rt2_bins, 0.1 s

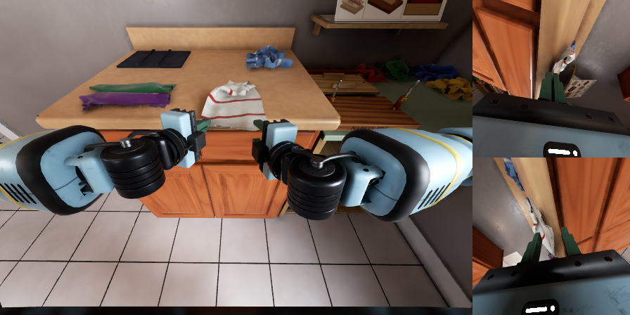R 545 -55 901, 92 26 -30, -31 0 -95, 39. L 568 79 910, 89 -34 -29, 30 -3 95, 2. Base. Head 0 49. Camera 236 0 1158, 66 0 -75, 0 -100 0

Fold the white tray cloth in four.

0 130 129 128 128 128 128 164 128 128 128 128 128 128 254 128 128 128 128 128
